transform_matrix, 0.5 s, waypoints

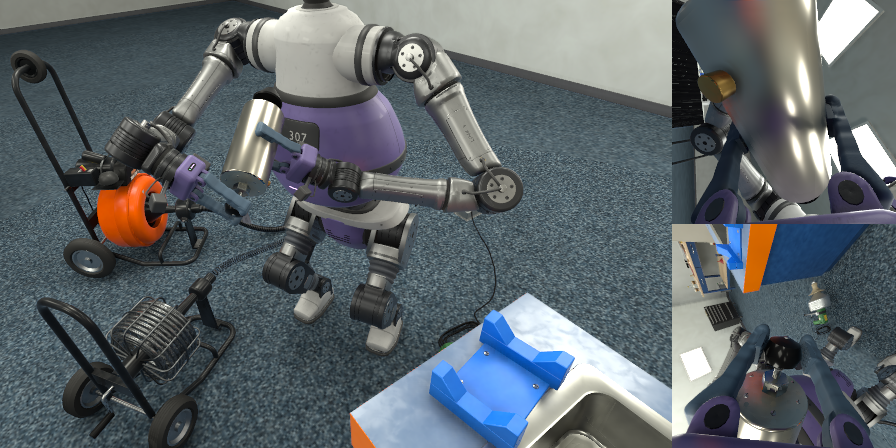R 510 97 149, -27 74 -62, -13 -66 -74, 36. L 382 47 216, 50 -69 52, 13 66 74, 91. Camera 955 587 575, -68 -43 -59, -50 87 -5
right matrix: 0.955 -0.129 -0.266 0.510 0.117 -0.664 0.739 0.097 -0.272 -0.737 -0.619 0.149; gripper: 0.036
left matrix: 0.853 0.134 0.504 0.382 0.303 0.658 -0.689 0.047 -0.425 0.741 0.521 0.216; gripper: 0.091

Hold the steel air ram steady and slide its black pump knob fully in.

right matrix: 0.957 -0.117 -0.267 0.493 0.128 -0.655 0.744 0.091 -0.262 -0.746 -0.612 0.159; gripper: 0.000
left matrix: 0.851 0.126 0.510 0.392 0.315 0.656 -0.686 0.051 -0.421 0.744 0.518 0.216; gripper: 0.081
